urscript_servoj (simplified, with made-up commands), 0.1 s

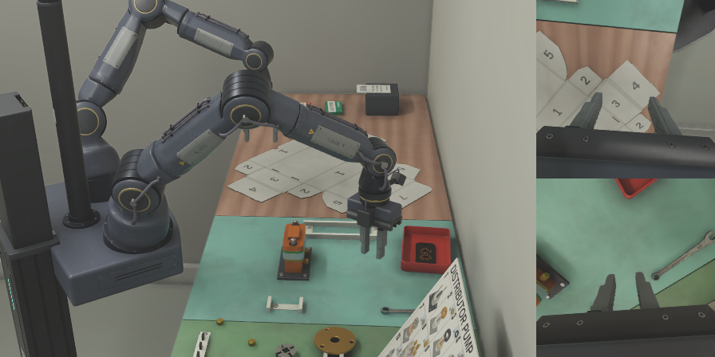R joints 34 36 8 77 -28 61 -38, 480 -485 968, -2 -3 -100, 38 -92 2, 28. L joints -10 42 22 86 -35 69 -80, 490 41 1043, 0 0 -100, -82 57 0, 65. Torso joints 580. Base. Camera -436 -1711 1911, 42 79 -45, 87 -49 -3
right: servoj([0.5996, 0.6278, 0.1381, 1.3474, -0.4928, 1.0566, -0.6612])
right: rq_move(190)
left: servoj([-0.1821, 0.7345, 0.3802, 1.4986, -0.6061, 1.1985, -1.3883])
left: rq_move(104)
set_torso([0.580])
set_base([0.000, 0.000, 0.0000])

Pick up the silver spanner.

right: servoj([0.7017, 0.7035, 0.2348, 1.2130, -0.5363, 1.1112, -1.1843])
set_base([0.000, 0.000, 0.0002])
